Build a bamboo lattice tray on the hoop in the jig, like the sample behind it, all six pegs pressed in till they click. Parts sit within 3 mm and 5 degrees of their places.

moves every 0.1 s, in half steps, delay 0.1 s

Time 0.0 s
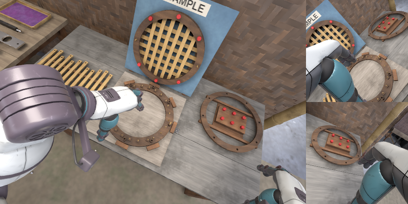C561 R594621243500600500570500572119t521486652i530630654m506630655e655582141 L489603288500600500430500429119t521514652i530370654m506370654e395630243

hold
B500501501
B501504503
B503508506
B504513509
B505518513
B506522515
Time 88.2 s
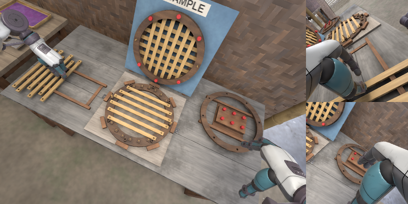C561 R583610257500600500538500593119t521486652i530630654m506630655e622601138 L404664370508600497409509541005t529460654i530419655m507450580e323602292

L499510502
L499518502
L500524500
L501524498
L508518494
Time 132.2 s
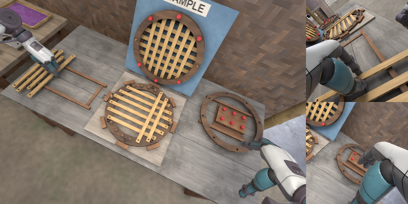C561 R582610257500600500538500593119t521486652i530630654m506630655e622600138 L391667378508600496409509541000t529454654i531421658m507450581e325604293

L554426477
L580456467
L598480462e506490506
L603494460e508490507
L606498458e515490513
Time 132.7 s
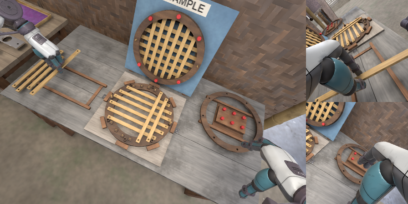C561 R583610257500600500538500593119t521486652i530630654m506630655e622600138 L406653371507600496409508540000t529454654i531421658m507450581e325599293

L604500456e518494516
L604500458e520494517
L604502458e523496520
L606500458499498497500e528494524
L606500456e530492524
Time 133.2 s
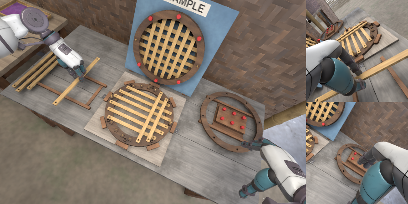C561 R583610257500600500538500593119t521486652i530630654m506630655e622600138 L433653360507600496409508541000t529454654i531421658m507450581e330597298

L606500458e537488529
L604502458e541490530
L604502458e545490531
L606502458e548490532
L606500458e552488534
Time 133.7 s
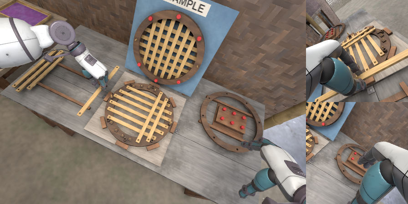C561 R583610257500600500538500593119t521486652i530630654m506630655e622600138 L460653349507600496409508540000t529454654i531421658m507450581e341594305

L606500458e557488533
L606500458e561484532
L606500456e565488533
L604500458501498498500e570486531
L604502458e572486530
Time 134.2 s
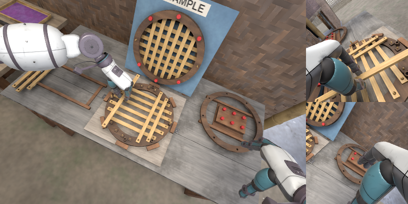C561 R583610257500600500538500593119t521486652i530630654m506630655e622600138 L487653337507600495409508540000t529454654i531421658m507450581e357590314

L599512460e575492528
L589524465e568496524
L558540477e545510517
L529542488e522514509
L507532498e507514504
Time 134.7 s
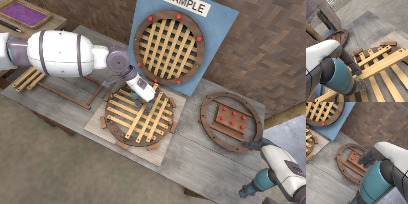C561 R583610257500600500538500593119t521486652i530630654m506630655e622601138 L509657328507600496408508539000t529454654i531421658m507450581e375588320

hold
L500502500501500498500
hold
hold
L499502504501498498500
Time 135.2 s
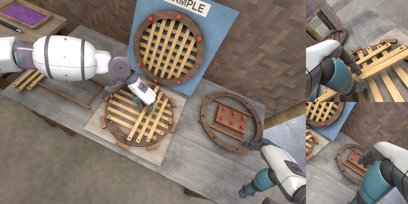C561 R583610257500600500538500593119t521486652i530630654m506630655e622600138 L510661328508600496408509539000t529454654i531421658m507450581e376590321

L498506506501496498500
L498512506500496500500
L499516502
L500516500
L500516500
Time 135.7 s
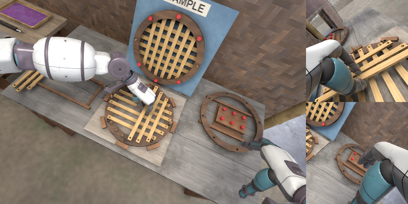C561 R583610257500600500538500593119t521486652i530630654m506630655e622600138 L510663328508600496408509537000t529454654i531421658m507450581e375591321

L500512500
L500510500
L500506500
hold
hold
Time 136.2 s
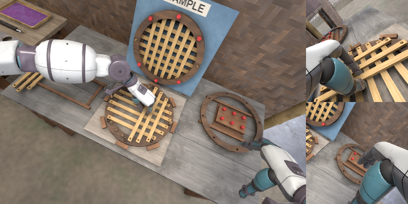C561 R583610257500600500538500593119t521486652i530630654m506630655e622600138 L510666328508600496408509537000t529454654i531422658m507450581e375593321

hold
Lt503510500i498494500
Lt506509500i497494500
Lt507509500i497494500
Lt501506501i499494500
Lt496502501i502494500
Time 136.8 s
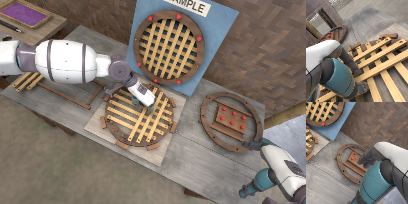C561 R583610257500600500538500593119t521486652i530630654m506630655e622600138 L510666329508600496408509537008t534463654i528418657m507450581e375593321

Lt492501501i504494500
Lt494498500
Lt499498500i504495500
Lt502497499i502495499
Lt504496499
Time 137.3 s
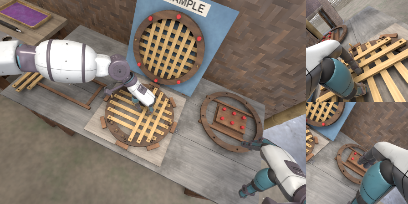C561 R582610257500600500538500593119t521486652i530630654m506630655e622600138 L510666329508600496408509537011t529464655i532415656m507450581e375593321

Lt503498499
Lt500501500
L501496498
L501476498e497482497
L496450501e496472494
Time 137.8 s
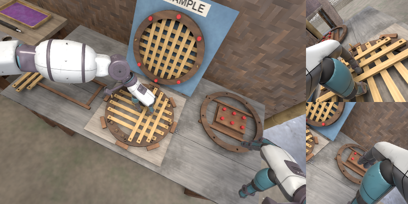C561 R583610257500600500538500593119t521486652i530630654m506630655e622600138 L510666329508600496408509537010t531462654i533414655m507450581e375593321

L471436512t499500500e473470485
L441438525t499499500
L413462535500502500500t498498500
L399484541e425514472
L394502544t499498499e426516470
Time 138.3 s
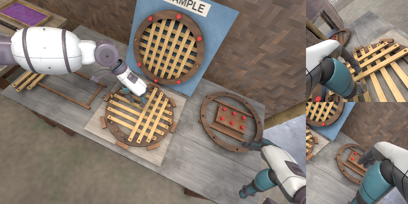C561 R583610257500600500538500593119t521486652i530630654m506630655e622600138 L497653334509600497408509538011t529461654i533410656m507450581e366589317

L394502544e431516467
L394502542e431516465
L394502544e438514465
L393500545499502502500e441514467
L392502543e446514466
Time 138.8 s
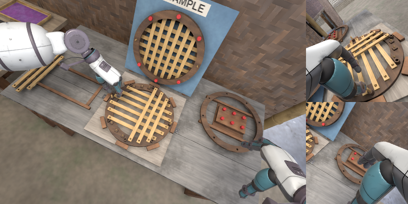C561 R583610257500600500538500593119t521486652i530630654m506630655e622600138 L470653345509600497408510538009t529460653i533410656m507450581e347593309

L392502543e450512467
L394502544e457508469
L394502544e461510471
L394502544e465510472
L393502545501502503500e470508476
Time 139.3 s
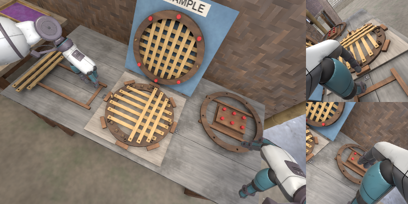C561 R583610257500600500538500593119t521486652i530630654m506630655e622601138 L442653356509600496408510539009t529460653i533410656m507450581e333596300

L394502544e474508477
L394502544e477508480
L392502543e483508486
L394502544e485506487
L394504544e489502490
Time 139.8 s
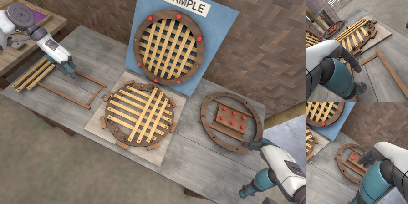C561 R583610257500600500538500593119t521486652i530630654m506630655e622600138 L415653368509600497409510540009t529460653i533410656m507450581e326599294

L394504544499502502500
L394506544
L401520542
L412534537e505506504
L441546525e506506506
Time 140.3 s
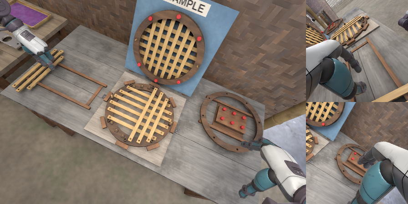C561 R583610257500600500538500593119t521486652i530630654m506630655e622601138 L388656378510599497409510540009t529460653i533410656m507450581e324601292

L469548513501502504500e508506509
L490534505
hold
hold
hold
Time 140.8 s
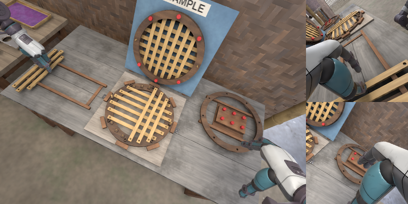C561 R583610257500600500538500593119t521486652i530630654m506630655e622600138 L382663381508600497409509541009t529460653i533410656m507450581e325602293

hold
Li499505499
Li497509499
hold
Li498506500
hold
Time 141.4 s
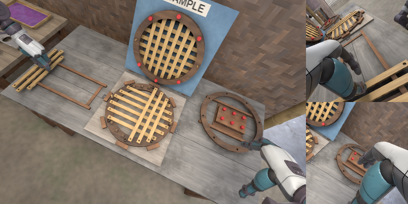C561 R583610257500600500538500593119t521486652i530630654m506630655e622600138 L382663381508600497409508541005t529460653i530418655m507450581e325602293

hold
hold
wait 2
L499512502
L499522504
L497528501
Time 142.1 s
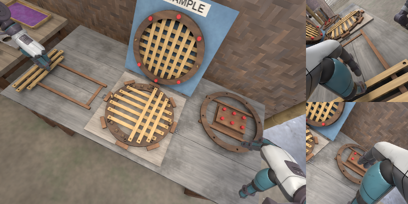C561 R583610257500600500538500593119t521486652i530630654m506630655e622600138 L382665381508600497409508541004t529459653i530421655m507450581e325602294

L500524500
L509516497
L517506493
L512504495
L501510498t500500501
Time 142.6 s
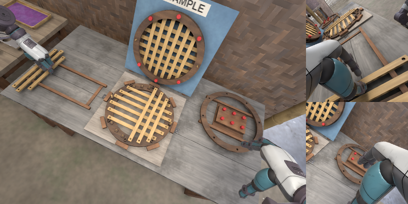C561 R583610257500600500538500593119t521486652i530630654m506630655e622600138 L384669381508600497409508541004t529460653i530421655m507450581e326604294

L496514501
L497516501
L499510502
hold
hold
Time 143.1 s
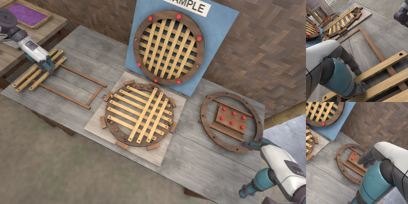C561 R583610257500600500538500593119t521486652i530630654m506630655e622600138 L384672381508600497409508541004t529460654i530421655m507450581e326605294

hold
Lt500494499i500506500
hold
Li500506500
Lt499492499i501506500
Lt499487498
Lt500485497
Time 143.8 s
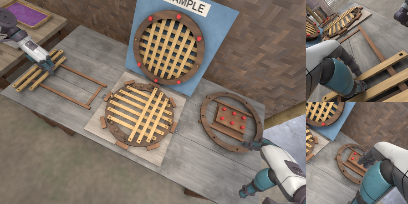C561 R583610257500600500538500593119t521486652i530630654m506630655e622600138 L384672381508600497409508541000t529457654i530424656m507450581e326605294

Lt502483495i500508499
Lt502488496
Lt502492498
hold
hold
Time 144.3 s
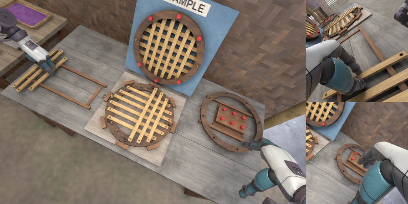C561 R583610257500600500538500593119t521486652i530630654m506630655e622600138 L384671381508600497409508541000t529452654i532420658m507450581e326605294

L498480499
L500456500e498484499
L512426495e497474497
L529412488e496472492
L558426477500498500500e495478496
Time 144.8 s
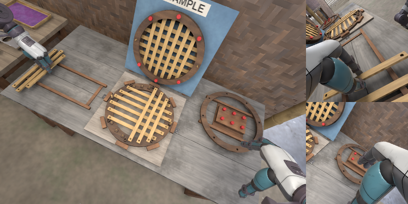C561 R582610257500600500538500593119t521486652i530630654m506630655e622601138 L384664380508600497409508541000t529454655i532421658m507450581e325602293

L584456466e499486497
L601486461e502496501
L607492461e505496504
L606500456e510498509
L606500456e513496513
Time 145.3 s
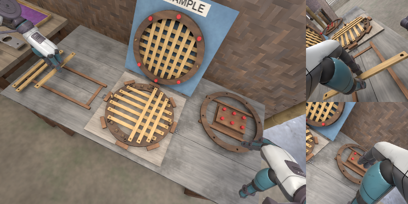C561 R583610257500600500538500593119t521486652i530630654m506630655e622600138 L405653372507600497409508540000t529454655i532421658m507450581e325599293

L608500457e518494516
L608502457499498497500e518492516
L608502457e525494521
L606502456e528494524
L606502456e533494527
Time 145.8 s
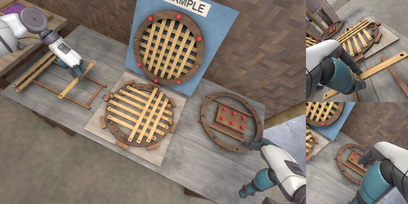C561 R583610257500600500538500593119t521486652i530630654m506630655e622600138 L432652361507600496409508540000t529454655i532421658m507450581e330597297

L608502459e537492529
L608500459e541492530
L608500457e543488531
L608502457e550488533
L608504457499498497500e554488534
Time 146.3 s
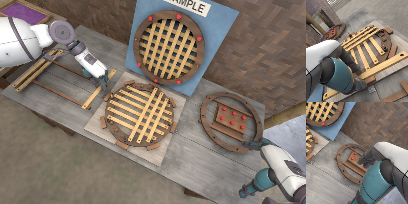C561 R583610257500600500538500593119t521486652i530630654m506630655e622600138 L460652349507600496409508540000t529454655i532421658m507450581e341594305

L601514459e555492532
L589526464e552498529
L560540475e539510523
L531544489e521518513
L509532499e503512503
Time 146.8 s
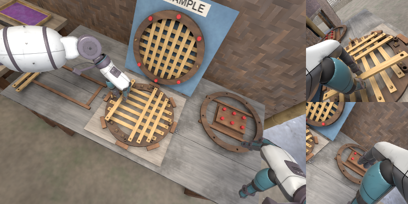C561 R583610257500600500538500593119t521486652i530630654m506630655e622601138 L483657340507600496408508539000t529454655i532421658m507450581e355592313

hold
hold
hold
hold
hold
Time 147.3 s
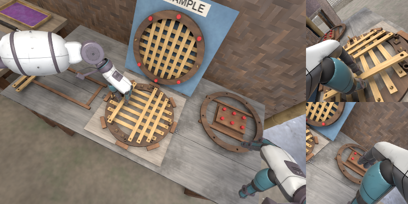C561 R583610257500600500538500593119t521486652i530630654m506630655e622600138 L484661339508600496408509539000t529454655i532421658m507450581e355594314

L499504502503498499500
L501506503503494499500
L501512503
L499514502
L500518500
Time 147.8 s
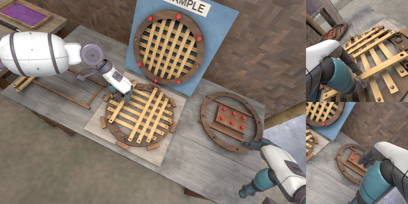C561 R583610257500600500538500593119t521486652i530630654m506630655e622600138 L484662340509600497407509536000t529454655i532421658m507450581e355594313

L500516500
L500514500
L500510500
L500506500
hold
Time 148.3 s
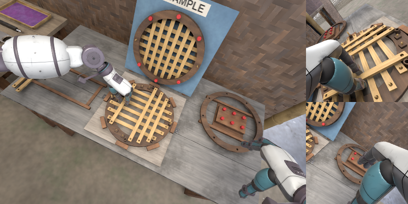C561 R583610257500600500538500593119t521486652i530630654m506630655e622600138 L484666340509600497407509536000t529454655i532421658m507450581e355596314

hold
hold
Lt503508500i497494500
Lt506506499
Lt508506499i497494500
Lt501505500i499494500
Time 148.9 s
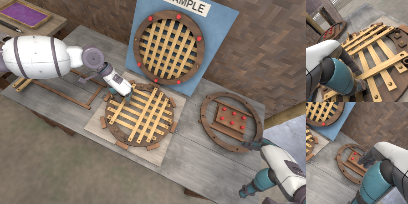C561 R583610257500600500538500593119t521486652i530630654m506630655e622600138 L484666340509600497407509536004t532458655i529418658m507450581e355596314

Lt495502500i501494500
Lt490501501i502494500
Lt493499500i502498499
Lt498498500i500502499
Lt501497499i500505499
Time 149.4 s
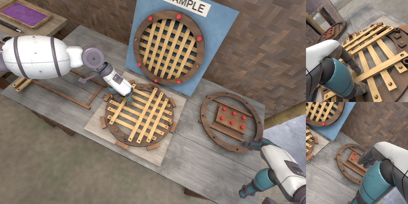C561 R583610257500600500538500593119t521486652i530630654m506630655e622600138 L484666340509600497407509536011t528461655i530410658m507450581e355596314

Lt502496499i500506499
Lt503496498
Lt501499500i500503499
L500496500t500502501i500503499
L500476500t499503501e497484497
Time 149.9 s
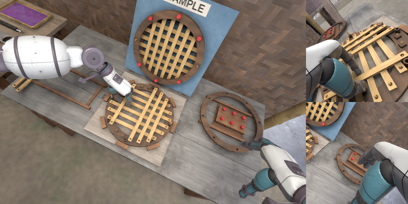C561 R583610257500600500538500593119t521486652i530630654m506630655e622600138 L484666340509600497407509536003t530457653i530417656m507450581e355596314

L496454501i500502499e492474493
L474436509
L450436520t499500500
L423456532500502500500e452494474
L406482537e449504469
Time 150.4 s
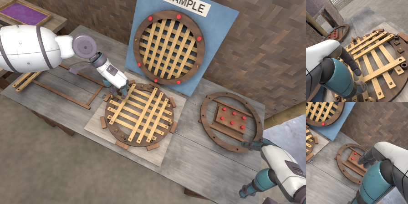C561 R583610257500600500538500593119t521486652i530630654m506630655e622600138 L478653343509600498407509537004t529460654i530420655m507450581e351592311

L399500541e447512468
L399502541e450514467
L399502541e453510468
L399502541499502502500
L399504541
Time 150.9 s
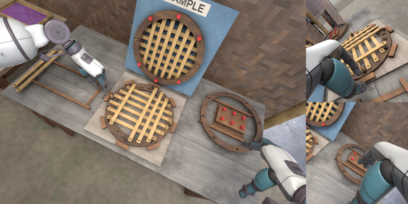C561 R583610257500600500538500593119t521486652i530630654m506630655e622600137 L452653353510600497408510537004t529460654i530420655m507450581e337595302

L399504541e468510475
L399502541e473504479
L399500541499502502500e477502480
L399502539e479506481
L399502541e482506484
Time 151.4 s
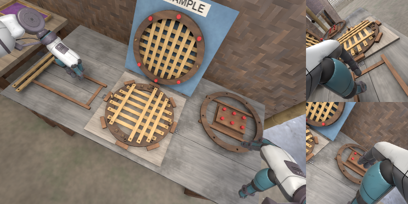C561 R583610257500600500538500593119t521486652i530630654m506630655e622600138 L426653364510599497408510539004t529460654i530420655m507450581e328597296

L399504541e485504487
L399502541
L399500541501502504500
L401502542
L401502542499502502500e503498503
